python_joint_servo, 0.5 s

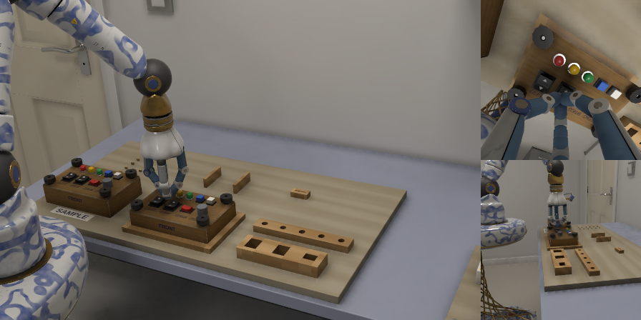R joints -29 26 -58 128 34 43 37, 388 -126 101, 1 0 -100, 1 -100 0, 0, tips 0 -8 145, 6 3 145, -6 3 145. Torso joints 534. Base. Camera -598 -894 766, 77 46 -44, 48 -87 -7
arm.servo_j([-0.500, 0.453, -1.010, 2.226, 0.593, 0.745, 0.647])
arm.gripper.move(0.000)
arm.move_thumb(0.000, -0.008, 0.145)
arm.move_index(0.006, 0.003, 0.145)
arm.move_middle(-0.006, 0.003, 0.145)
torso.move(0.534)
base.move(0.000, 0.000, 0.000)

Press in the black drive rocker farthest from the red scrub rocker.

arm.servo_j([-0.549, 0.472, -0.963, 2.269, 0.634, 0.692, 0.690])
arm.gripper.move(0.003)
arm.move_thumb(0.000, -0.010, 0.146)
arm.move_index(0.008, 0.005, 0.146)
arm.move_middle(-0.008, 0.005, 0.146)
